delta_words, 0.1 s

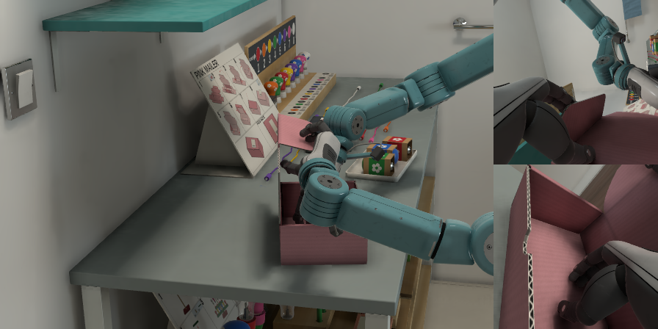R 126 636 1557, -1 100 0, -68 -1 -73, 34, tips 15 25 124, 21 73 125, 4 74 125. L 82 444 1457, -51 20 84, -60 62 -51, 54, tips 11 -13 124, 21 -82 125, 4 -82 125. Base. Camera 653, -1 30 95, 100 3 0

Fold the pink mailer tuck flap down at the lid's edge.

R right 3 down 12 away 4 tipaway 1 tipright 1 open 6t501493502i500497499m500499501 L down 8 tipnear 1 cw 1 tipleft 3 open 7t499509500i501504500m500500500 B500500500
